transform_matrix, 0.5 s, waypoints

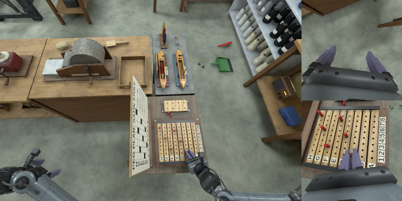R 184 -229 39, 63 8 -77, 11 -99 -1, 10. L 267 504 123, 10 -5 -99, -63 -78 -3, 94. Base. Head -12 68. Camera 216 -12 888, 37 -8 -93, -21 -98 0
right matrix: 0.766 0.114 0.633 0.184 0.084 -0.993 0.077 -0.229 0.638 -0.006 -0.770 0.039; gripper: 0.010
left matrix: 0.772 -0.627 0.103 0.267 -0.625 -0.779 -0.050 0.504 0.111 -0.026 -0.993 0.123; gripper: 0.094
base: 0.000 0.000 0.000
head: -0.208 1.187

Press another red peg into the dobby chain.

right matrix: 0.769 0.114 0.629 0.185 0.086 -0.993 0.076 -0.229 0.633 -0.004 -0.774 0.037; gripper: 0.000
left matrix: 0.772 -0.627 0.103 0.267 -0.625 -0.779 -0.050 0.504 0.111 -0.026 -0.993 0.124
base: 0.000 0.000 0.001
